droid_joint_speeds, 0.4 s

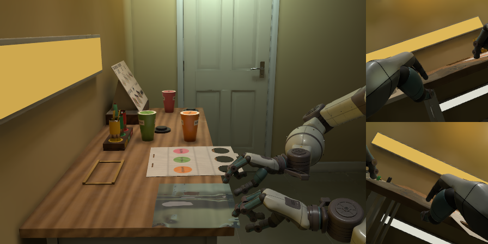R joints 55 62 -60 133 -40 -54 100, 647 -164 859, 74 21 -64, 65 1 76, 21, tips 22 29 153, 22 86 155, 9 54 93. L joints 40 40 -45 131 -37 -48 79, 642 53 854, 72 -30 -63, -66 0 -76, 20, tips 21 -30 154, 23 -86 155, 9 -54 93. Torso joints 388. Base. Camera 802 932 1359, 1 -97 -25, -100 -1 -1

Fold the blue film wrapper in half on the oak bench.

[0.02, -0.04, 0.03, -0.06, -0.05, 0.04, 0.01, 0.83, 0.000, 0.000, 0.000, 0.000, 0.000, 0.000, 0.000, 0.000, 0.000, 0.04, -0.04, 0.03, -0.07, -0.04, 0.07, 0.02, 0.83, 0.000, 0.000, 0.000, 0.000, 0.000, 0.000, 0.000, 0.000, 0.000, 0.000, 0.000, 0.000, 0.000]
